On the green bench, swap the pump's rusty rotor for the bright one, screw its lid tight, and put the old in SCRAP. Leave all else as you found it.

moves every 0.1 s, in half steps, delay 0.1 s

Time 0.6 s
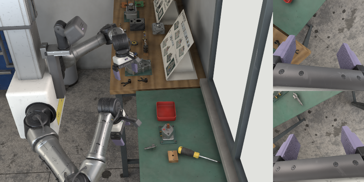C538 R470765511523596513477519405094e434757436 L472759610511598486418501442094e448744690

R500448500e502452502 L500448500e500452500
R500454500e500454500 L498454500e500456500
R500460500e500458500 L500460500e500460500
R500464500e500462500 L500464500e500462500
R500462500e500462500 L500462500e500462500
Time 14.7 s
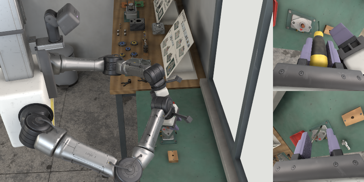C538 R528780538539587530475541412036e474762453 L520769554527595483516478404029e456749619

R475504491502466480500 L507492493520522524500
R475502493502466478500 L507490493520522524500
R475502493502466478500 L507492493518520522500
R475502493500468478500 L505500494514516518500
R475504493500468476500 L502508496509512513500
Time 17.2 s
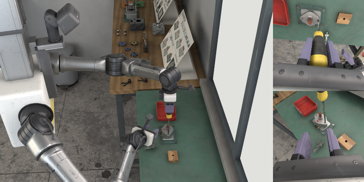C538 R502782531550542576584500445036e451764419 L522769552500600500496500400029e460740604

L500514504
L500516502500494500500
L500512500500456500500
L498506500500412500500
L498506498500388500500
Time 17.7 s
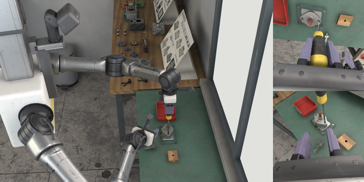C538 R502782531550542576583500445036e451764420 L521771553500600500506500400029e460742604

L498506498500382500500
L498506498500382500500
L500506500498382500500e500508498
L500506498498382500500e500500502
L500506498498384500500
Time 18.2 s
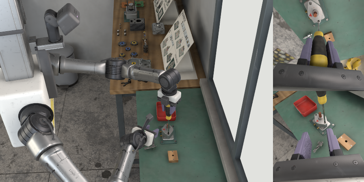C538 R502782531550542576583500445036e451764420 L521771553500600500592500462029e459744603

L502506496500384500500e499506494
L502506496500382500500e498500500
R500500500 L500506496500382498500
L502506500498382498500
L502506500498382498500e500504504
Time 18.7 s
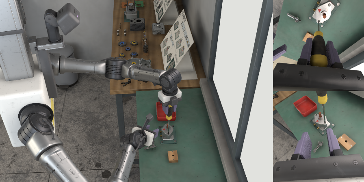C538 R502782531550542576583500445036e451764420 L521771552499600501586501551029e459744601

L502506498500382498500
L502506498500382498500e500504500
L502506500500382498500e499500506
L502506500500382498500
L502506500500384498500
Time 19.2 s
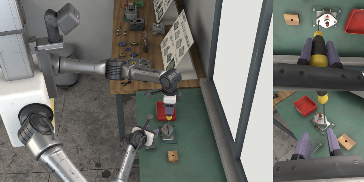C538 R502782531550542576583500445036e451764420 L522771552499600500490500600029e459744601

L502506500500382498500e498506504
L502506502500382498500e499500508
L502506502500382498500
L502506502500384498500e498506504
L502506500502382498500e497500506
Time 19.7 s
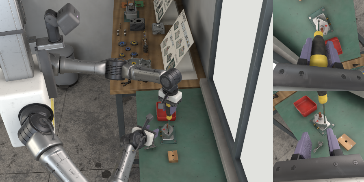C538 R502782531550542576583500445036e451764420 L522771552499600500410499543029e459745601

L500506502500388498500
L500506502500428498500
L500506502500470498500
hold
hold
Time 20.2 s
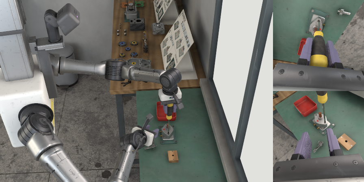C538 R502782531550542576583500445036e451764420 L522771553499600499402499482029e459746601

L500498500
L500488498502508498500
L500486500500546498500
L500492500500588498500
L502498500500610500500e501480510
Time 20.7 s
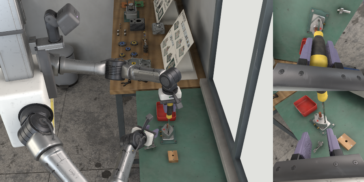C538 R502782531550542576583500445036e451764420 L522770553500600500400500502029e459744602

L500500500500616500500
L500500498500616500500
L500500498500616500500
L500498498500616500500
L500500500500616500500
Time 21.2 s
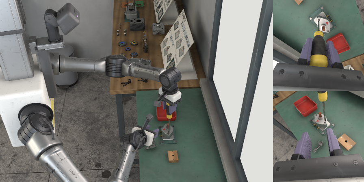C538 R502782531550542576583500445036e451764420 L522770552500600500441500581029e460741603

L500500500500616500500e501486506
L498498500500616500500
L500498500500616500500
L500500500500616500500
L500500500500616500500e499484508
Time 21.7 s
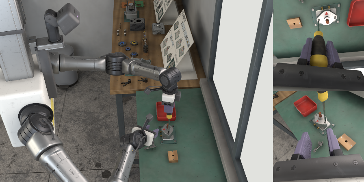C538 R502782531550542576583500445036e451764420 L522770552500600500539500592029e460738604

L498498502500616498500
L498498502500616498500
L498500500500616500500
L500500502500616500500
L502500502500616500500
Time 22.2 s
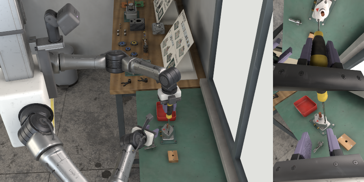C538 R502782532550542576583500445036e451764420 L521770552500600500599500514029e460736606

L502500502500616500500
L498498500500616498500e502486504
L498498500500616498500
L500500502500616498500
L502502502500616500500
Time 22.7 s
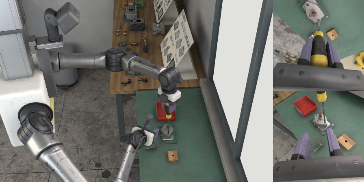C538 R502782531550542576583500445036e451763420 L521769553500600500563499422029e460733607

L502500500500610500500
L502508500500570500500
L502516500500522500500
L500514500500460500500
L500506500500412500500e500504502
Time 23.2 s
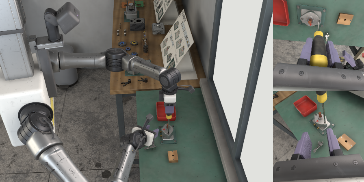C538 R502782531550542576583500445036e451764420 L521771553500600499499499400029e460734606

L500506500500386500500
L500506500500382500500
L498506496502382498500
L496506498500382498500
L498506498500382498500e500508500
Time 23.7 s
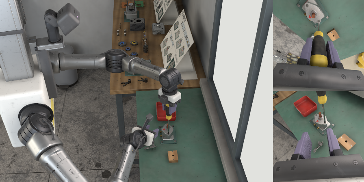C538 R502782531550542576583500445036e451764420 L521771553500600500583500443029e460736606

L502506500498382500500
L502506500498382500500
L502506498500382500500
L500506496500382498500
R500500500 L500506498500380498500e500510498
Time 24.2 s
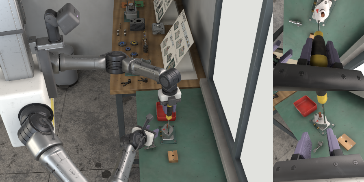C538 R502782531550542576583500445036e451764420 L521771552499600500591501541029e460738604

L502506498500380498500
L502506500498382498500
L502506498500382498500
L502506498500382498500e496512500
L502506498500382498500
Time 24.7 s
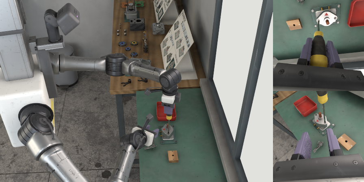C538 R502782531550542576583500445036e451764420 L521771552499600500521500598029e460740604

L502506502498382498500
L502506504498382498500
L502506500500382498500
L500506500500382498500e498512500
L500506502500382498500
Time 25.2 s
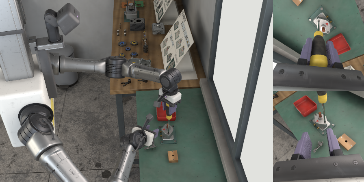C538 R502782531550542576583500445036e451764420 L522771552499600500427500568029e460743602

L502506502500382498500
L500506502500388498500
L500506502500426498500
hold
hold
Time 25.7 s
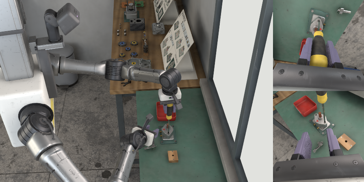C538 R502782531550542576583500445036e451764420 L522771553500600500401500484029e459746601

hold
L500496500
L500488498502506498500
L500488498502544498500
L502494500500588500500
L500498500500612500500e505480511
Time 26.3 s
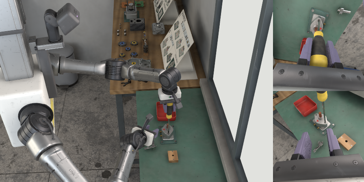C538 R502782531550542576583500445036e451764420 L522770552500600500400500493029e459745601

L500498500500614500500
L500498500500616500500
L500498498500616500500
L500500498500616500500
L500500500500616500500
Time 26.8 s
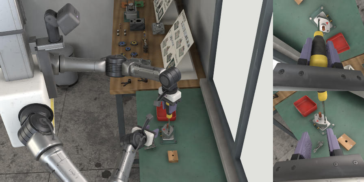C538 R502782531550542576583500445036e451764420 L522769552500600500441500581029e460741603

L500500502500616500500e503482506
L498498498502616500500
L500498500500616500500
L498500500500616500500
L500500502500616500500
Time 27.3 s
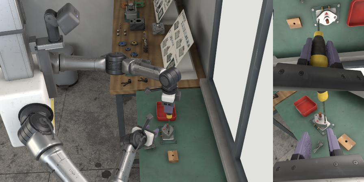C538 R502782531550542576583500445036e451764420 L522770552500600500548500588029e460738605

L500498500500616500500
L502498500500616500500
L498500500500616498500e503484506
L498500502500616498500
L500500502500616500500
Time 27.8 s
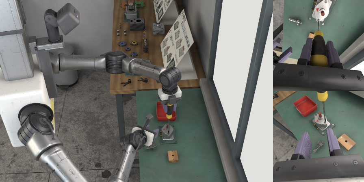C538 R502782531550542576583500445036e451764420 L521769552500600500599500514029e460736605

L502500502500616500500
L502500500500616500500
L502498500500616500500
L502498500500616500500
L498500500500616498500e502492504
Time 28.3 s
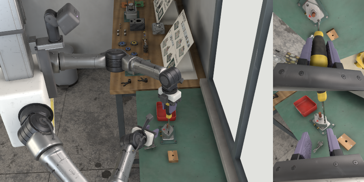C538 R502782531550542576583500445036e451764420 L521769553500600500563500422029e460734606

L498502500500608498500
L500508502500570500500
L500516500500522500500
L500514498500460500500
L500508500500412500500
